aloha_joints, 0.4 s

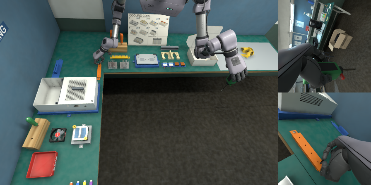R joints -43 20 94 -33 -41 94, 165 -457 38, 0 0 -100, 57 -82 0, 0, tips 15 36 108, 21 53 110, 5 45 66, -12 42 58, -27 39 54. L joints 21 21 122 -17 -109 -10, 452 469 459, -15 55 -82, -97 -25 0, 35, tips 15 -22 124, 23 -72 126, 5 -72 125, -13 -72 121, -32 -68 109. Torso joints 698. Base. Camera 1070 -18 1067, -55 -2 -84, -16 98 8
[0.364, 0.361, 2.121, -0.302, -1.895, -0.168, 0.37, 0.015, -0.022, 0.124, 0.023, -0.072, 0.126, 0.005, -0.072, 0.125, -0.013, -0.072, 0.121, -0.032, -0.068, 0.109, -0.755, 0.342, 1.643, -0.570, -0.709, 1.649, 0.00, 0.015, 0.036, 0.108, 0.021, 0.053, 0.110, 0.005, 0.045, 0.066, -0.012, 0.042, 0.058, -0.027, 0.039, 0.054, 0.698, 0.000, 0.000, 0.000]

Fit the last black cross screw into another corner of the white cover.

[0.366, 0.360, 2.120, -0.304, -1.896, -0.171, 0.21, 0.022, -0.074, 0.096, 0.021, -0.042, 0.115, 0.005, -0.054, 0.118, -0.013, -0.065, 0.119, -0.036, -0.066, 0.109, -0.764, 0.342, 1.653, -0.572, -0.711, 1.652, 0.00, 0.016, 0.041, 0.106, 0.021, 0.050, 0.108, 0.005, 0.044, 0.066, -0.011, 0.041, 0.059, -0.027, 0.039, 0.054, 0.698, 0.000, 0.000, 0.000]
